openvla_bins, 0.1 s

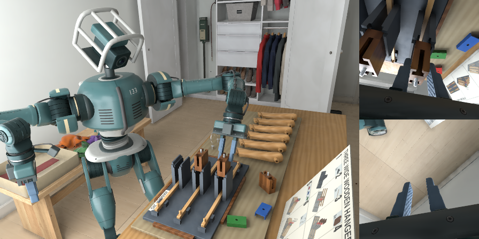R -430 222 826, 5 92 39, 46 32 -83, 26. L 160 131 967, -19 98 -5, 88 14 -45, 27. Base. Camera 678, -6 -92 -40

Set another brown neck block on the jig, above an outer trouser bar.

128 128 128 128 128 128 60 128 128 128 127 128 128 108 128 128 128
